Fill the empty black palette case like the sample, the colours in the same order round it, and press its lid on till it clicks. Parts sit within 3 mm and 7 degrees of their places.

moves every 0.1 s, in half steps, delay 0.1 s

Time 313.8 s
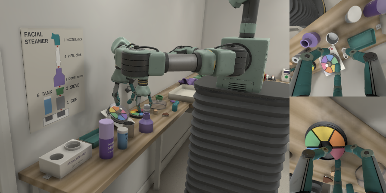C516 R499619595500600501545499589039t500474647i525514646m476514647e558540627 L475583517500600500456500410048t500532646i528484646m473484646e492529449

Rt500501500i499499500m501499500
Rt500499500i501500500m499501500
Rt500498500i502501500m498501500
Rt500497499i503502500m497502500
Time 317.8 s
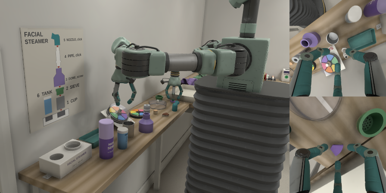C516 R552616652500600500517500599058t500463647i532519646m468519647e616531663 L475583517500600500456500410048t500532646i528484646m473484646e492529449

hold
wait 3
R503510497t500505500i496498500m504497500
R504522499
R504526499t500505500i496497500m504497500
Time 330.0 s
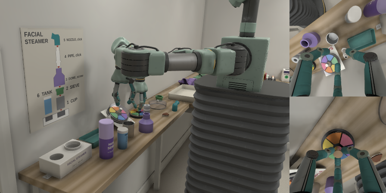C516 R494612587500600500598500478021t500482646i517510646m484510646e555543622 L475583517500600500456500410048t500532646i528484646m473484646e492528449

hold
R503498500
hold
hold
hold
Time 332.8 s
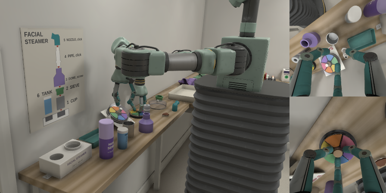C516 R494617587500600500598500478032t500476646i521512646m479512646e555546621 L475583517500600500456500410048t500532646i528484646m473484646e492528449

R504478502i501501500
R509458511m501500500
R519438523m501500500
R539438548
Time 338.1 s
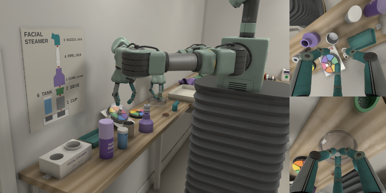C516 R522606626500600500598500478010t500487647i511506646m489507646e587538652 L475583517500600500456500410048t500532646i528484646m473484646e492529449

R425480394
R420492387
R419496386
R423498388
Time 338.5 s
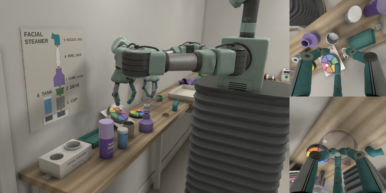C516 R508601606500600500598500478010t500487647i511506646m489507646e567535638 L475583517500600500456500410048t500532646i528484646m473484646e492529449

R434498402
R447500422
R470512453
R487524477
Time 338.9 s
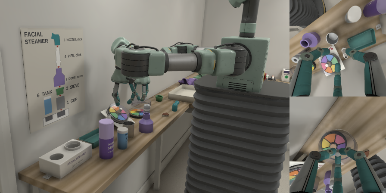C516 R496601590500600500598500478010t500487647i511506646m489507646e557536626 L475583517500600500456500410048t500532646i528484646m473484646e492529449

R498524494
R502514499
Rt500513493i485492491m516491490
hold
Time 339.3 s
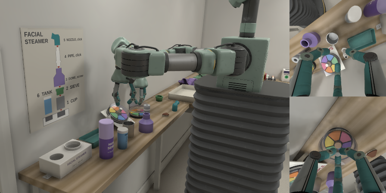C516 R494605587500600500598500478010t500487647i511506646m489507646e555538622 L475583517500600500456500410048t500532646i528484646m473484646e492529449

hold
hold
hold
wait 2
R504498502
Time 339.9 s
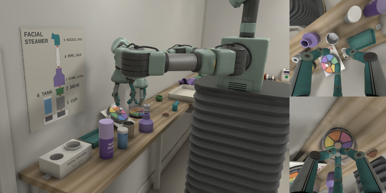C516 R494605587500600500598500478010t500487646i511507646m489507646e555539622 L475583517500600500456500410048t500532646i528484646m473484646e492529449

hold
hold
R504496502
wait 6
R503506500
R503516500
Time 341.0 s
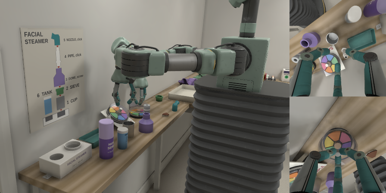C516 R494606587500600500598500478010t500487646i511507646m489507646e555539623 L475583517500600500456500410048t500532646i528484646m473484646e492529449

R503524500
R503522500
R503518500
R503514500
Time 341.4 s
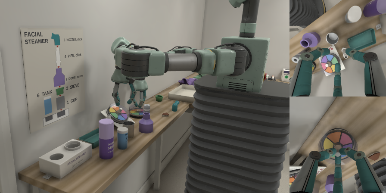C516 R494610587500600500598500478010t500487646i511507646m489507646e555542622 L475583517500600500456500410048t500532646i528484646m473484646e492529449

R503510500t500513493i486492492
R503506500
R503502500
hold
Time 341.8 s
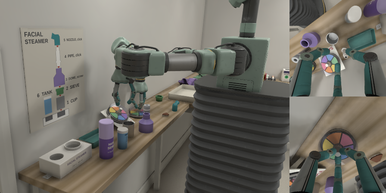C516 R494612587500600500598500478010t500488646i511507646m489508646e555543622 L475583517500600500456500410048t500532646i528484646m473484646e492529449

hold
R503504500
R503512500
R503520500
R503530500
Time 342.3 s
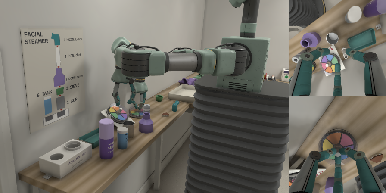C516 R494612587500600500598501478010t500488646i511507646m489508646e555543622 L475583517500600500456500410048t500532646i528484646m473484646e492529449

R503538500t500512494i485490491
R503542500
R503544500
R504546499
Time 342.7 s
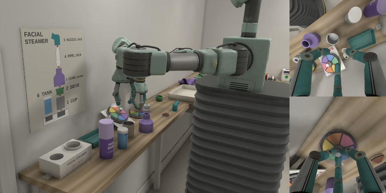C516 R494613587499600500598501478010t500489645i511508645m489509645e555544621 L475583517500600500456500410048t500532646i528484646m473484646e492529449

hold
hold
R506534501
R506524501e502522496
R506512501
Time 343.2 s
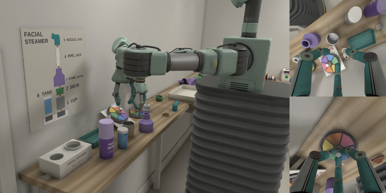C516 R494613587499600500598501478010t500489645i511508645m489509645e555544621 L475583517500600500456500410048t500532646i528484646m473484646e492529450

R504498499
R504488499
R504480499
R506478501
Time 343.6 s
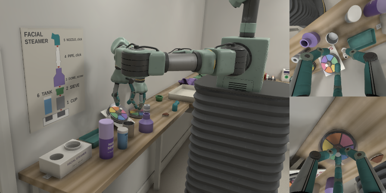C516 R494612587500600500598500478010t500488646i511507646m489508646e555543621 L474583517500600500456500410048t500532646i528484646m473484646e492529449

hold
hold
hold
R503496500
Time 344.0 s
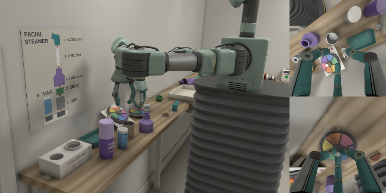C516 R494610587500600500598500478010t500488646i511507646m489508646e555542622 L475583517500600500456500410048t500532646i528484646m473484646e492528449

Ri485492491m515490491
hold
hold
hold
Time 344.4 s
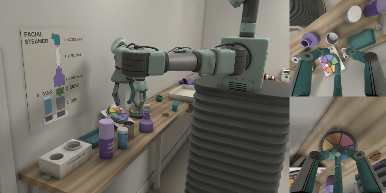C516 R494610587500600500598500478010t500488646i511507646m489508646e555542622 L475583517500600500456500410048t500532646i528484646m473484646e492528449

R503502500
R503508500
R503512500
R503508500
hold
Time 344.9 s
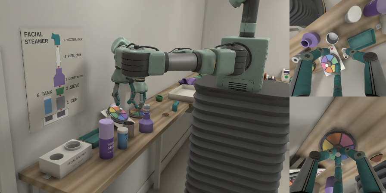C516 R494613587500600500598500478010t500488646i511507646m489508646e555544622 L475583517500600500456500410048t500532646i528484646m473484646e492528449

hold
Rt500510495i488493493m512492493
Rt500503498i496498498m504497498
Rt500499500i501500500m499500500
Rt500498500i502501500m498501500
Rt500497500i503502500m497502500
Rt500496500i503502500m497502500
Rt500488500i510506500m489505500
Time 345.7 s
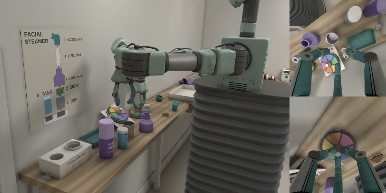C516 R494613587500600500598500478015t500485646i513508646m487509646e555544622 L475583517500600500456500410048t500532646i528484646m473484646e492528449

Rt500481500i517509500m483509500
Rt500475500i522512500m478512500
Rt500473500i524513500m475514500
Ri521512500m477512500
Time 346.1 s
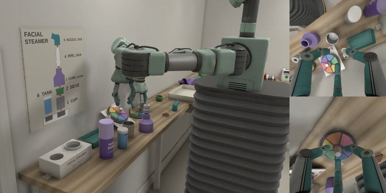C516 R494612587500600500598500478059t500461647i532519646m468519646e555544622 L475583517500600500456500410048t500532646i528484646m473484646e492528449

Ri517510499m481510499
Ri512507499m487507499
Ri501500500m498501500
Ri496498500m505497500
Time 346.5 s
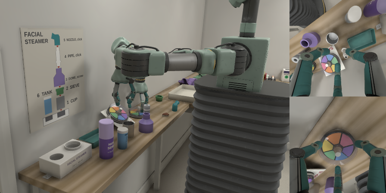C516 R494613587500600500598500478098t500447646i550529646m448530646e555544622 L475583517500600500456500410048t500532646i528484646m473484646e492528449

R503488500m507496500
R506472501i497498500m505497500
R514440504
R530408509
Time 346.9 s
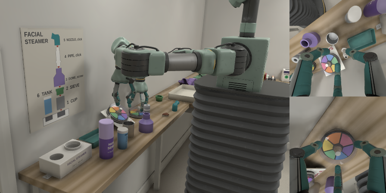C516 R494610587500600500598500478092t500447646i547527646m453527646e555541623 L475583517500600500456500410048t500532646i528484646m473484646e492528449

R561384518
R588378527
R602384531
R598400529
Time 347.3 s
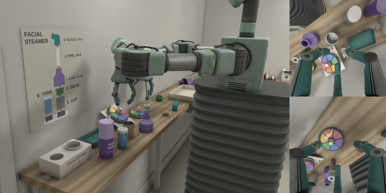C516 R503592590499600500598501478091t500447646i547527646m454527646e561531631 L475583517500600500456500410048t500532646i528484646m473484646e492528449

R573432521
R546462512
hold
hold
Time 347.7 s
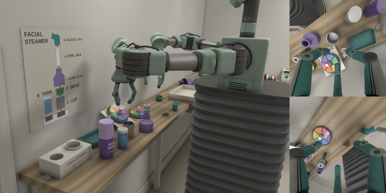C516 R517579594499600500598501478091t500447646i547527646m454527646e570522641 L475583517500600500456500410048t500532646i528484646m473484646e492528449

R503498500
hold
hold
hold
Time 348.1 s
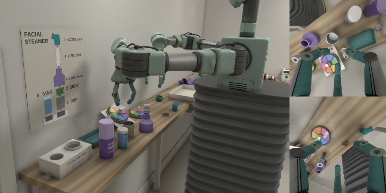C516 R518578594500600500598500478091t500447646i547527646m454527646e570522641 L475583517500600500456500410048t500532646i528484646m473484646e492528449

hold
hold
hold
hold
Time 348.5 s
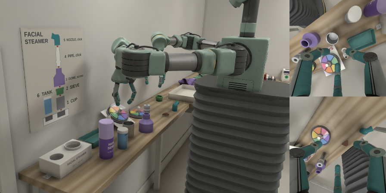C516 R518578594500600500598500478091t500447646i547527646m454527646e570522641 L475583517500600500456500410048t500532646i528484646m473484646e492528449

hold
hold
hold
hold
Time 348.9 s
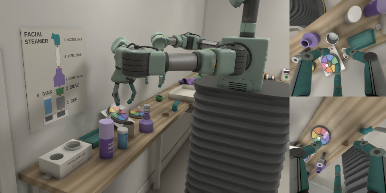C516 R518578594500600500598500478091t500447646i547527646m454527646e570522641 L475583517500600500456500410048t500532646i528484646m473484646e492528449

done
